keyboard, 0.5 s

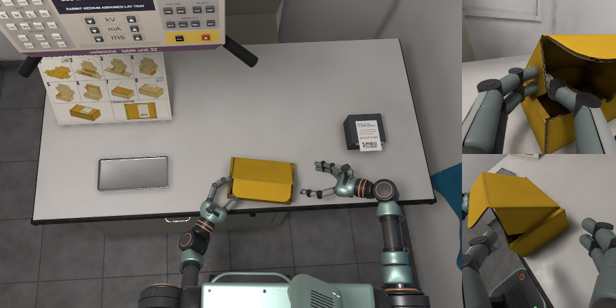R 279 1319 381, -83 46 31, 49 35 80, 108, tips 0 -63 145, 12 62 147, -12 62 147. L 10 1338 373, 51 -5 86, 86 5 -51, 2, tips 0 10 146, 12 -9 146, -12 -8 147. Base. Camera 2234, 1 94 33, 100 -1 0

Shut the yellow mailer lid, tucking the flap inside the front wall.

R> a8 r8 w29 k16 q12 l2 L> r1 x2
